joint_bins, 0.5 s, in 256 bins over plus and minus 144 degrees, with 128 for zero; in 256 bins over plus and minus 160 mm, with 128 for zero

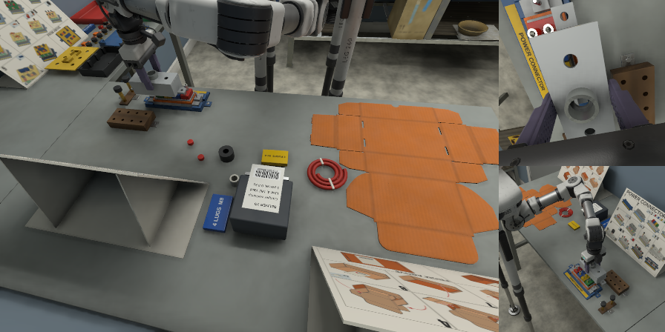R joints 12 107 86 107 72 89 -28, 419 -437 112, -1 1 -100, 100 -3 -1, 58. Torso joints 562. Base. Camera 996 -6 524, -57 -16 -81, -18 98 -7

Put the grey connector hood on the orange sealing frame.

127 128 128 134 128 126 123 111 128 128 128 128
